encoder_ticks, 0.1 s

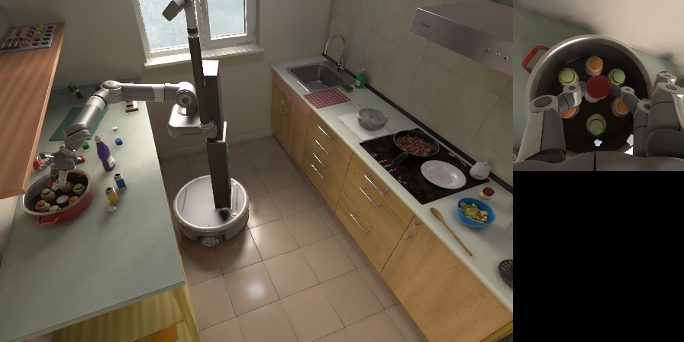R joints -8 79 89 84 -141 86 126, 609 581 133, 56 33 -76, 58 -81 7, 35, tips 0 -31 175, 30 105 172, 0 27 178, -30 95 176. Torso joints 801. Base. Camera -294 1589 1122, -3 -73 -68, -100 4 0
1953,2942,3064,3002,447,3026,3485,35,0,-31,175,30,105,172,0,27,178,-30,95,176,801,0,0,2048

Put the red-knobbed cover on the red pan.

1954,2941,3064,3002,450,3027,3484,20,0,-14,170,30,108,170,0,2,168,-30,95,176,801,0,0,2048
